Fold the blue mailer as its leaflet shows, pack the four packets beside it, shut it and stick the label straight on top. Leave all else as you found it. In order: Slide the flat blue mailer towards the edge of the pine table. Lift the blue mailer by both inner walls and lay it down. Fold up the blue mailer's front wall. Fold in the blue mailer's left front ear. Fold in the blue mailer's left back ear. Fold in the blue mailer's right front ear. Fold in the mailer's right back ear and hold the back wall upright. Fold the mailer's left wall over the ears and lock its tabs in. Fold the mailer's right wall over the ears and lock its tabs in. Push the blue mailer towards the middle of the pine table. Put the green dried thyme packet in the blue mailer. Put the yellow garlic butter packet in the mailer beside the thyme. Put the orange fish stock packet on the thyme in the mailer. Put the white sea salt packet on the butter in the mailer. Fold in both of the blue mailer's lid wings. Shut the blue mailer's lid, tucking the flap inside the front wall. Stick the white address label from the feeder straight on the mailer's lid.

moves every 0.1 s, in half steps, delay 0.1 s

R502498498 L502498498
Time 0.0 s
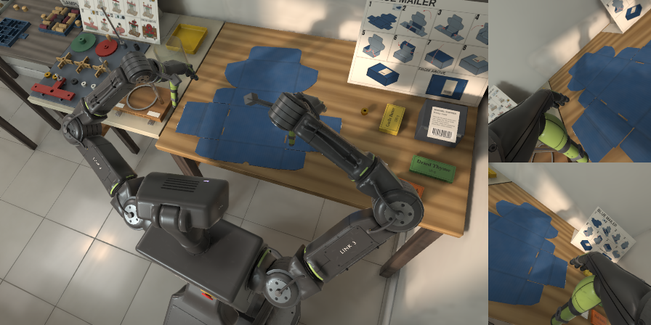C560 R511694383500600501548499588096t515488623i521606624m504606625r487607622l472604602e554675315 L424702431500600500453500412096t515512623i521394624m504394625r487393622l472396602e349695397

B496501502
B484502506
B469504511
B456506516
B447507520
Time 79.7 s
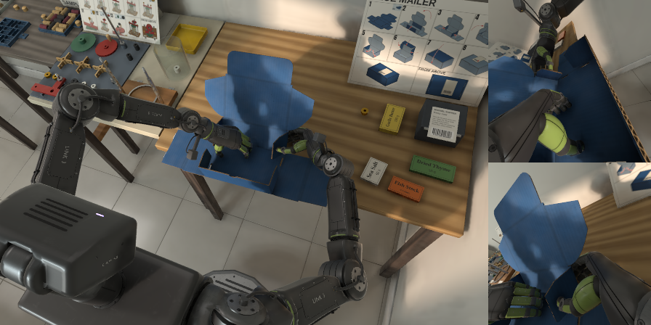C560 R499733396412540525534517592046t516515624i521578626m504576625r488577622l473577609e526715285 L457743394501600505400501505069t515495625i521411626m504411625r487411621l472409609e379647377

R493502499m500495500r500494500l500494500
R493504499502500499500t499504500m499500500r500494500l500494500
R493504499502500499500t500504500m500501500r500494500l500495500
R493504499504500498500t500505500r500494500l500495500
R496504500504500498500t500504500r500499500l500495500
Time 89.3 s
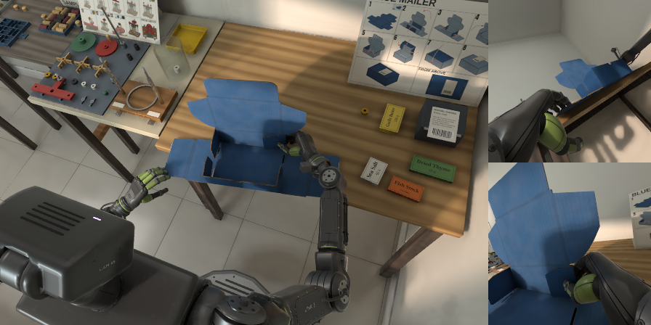C560 R497734395422551538521464591000t518548620i518562624m503557623r488555621l472560609e518723282 L394759379576540552466592479068t515490624i522409625m503404625r487406621l472414609e334731286

Li499512500m501520500r501515500
Rt496521486i500475490m501488494 L508522503i499512500m501521499r501517500
Rt493517489i499473489 Li499511500m501521499r500517500
Li499511500m501522498r500517500
Rt495519488i500476491m500489495 Lm501522498r500516500
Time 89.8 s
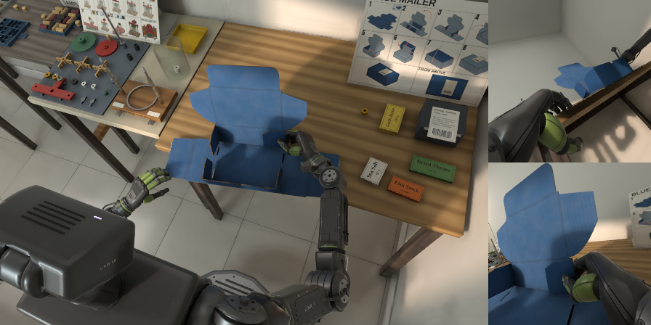C560 R497735395422551538521465591000t527555616i520566625m505559624r488555621l472560609e518723282 L395759379575540552466592479063t515490624i522415625m504409626r488411621l472414609e334731286

Li499508500m501521497r501515499
R498520501496502500500 Lm501520496
Li499504499m501520496
Li499502499
hold
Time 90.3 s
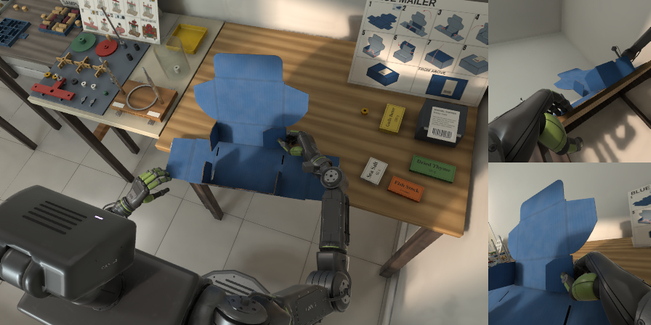C560 R498735395422550537521466592000t532557615i520564624m504553622r488555621l472560609e519723282 L395759379575540552466591478057t515490624i521421626m504415626r487417622l472414609e334731286

L504516498i499500500
L501502493i500499500m500519495
L498490486i500498500
L493488477i501496501r500509499
L489490468r500504499
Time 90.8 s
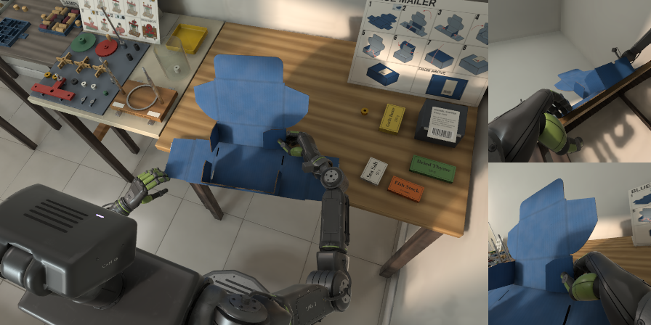C560 R498736395422551536521467592000t532556615i520564624m504553622r488555621l472560609e519723282 L394757377575542552464591477053t515490624i520420625m504422624r488424621l472414609e332730284

L486500460m500510498r500499500
L488502464m500490503r500496500
Rt490516491i501481493m500498500r500496499l501498500 L493500477m500484504r500491501
Rt488509496i501486496m500502502r500497499 Lr500492501
Rt488507497i501487496 Lm500492501
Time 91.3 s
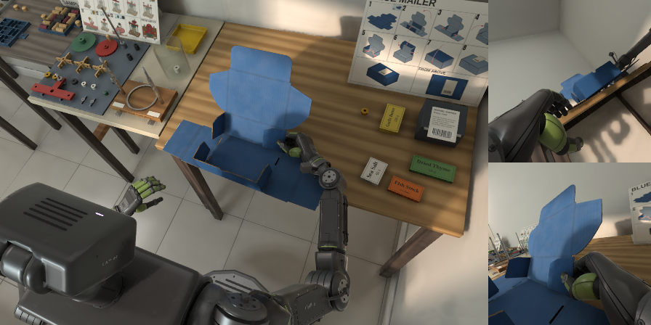C560 R497738395422551536521467592000t532557615i520562624m505549621r488553621l472559609e518724282 L391757370574544551464590476055t515490624i521417626m504421625r488420621l472414609e330726277

Rt487505498i501488496m500502501r500501500 Lr500498500
Rt489510494i501485495m499500500
Rt489513493m500499500r501500500
Rt490515491i501483494m500498499r500498500
Rt488508496i501487495m500501500r500499500 Le507504497
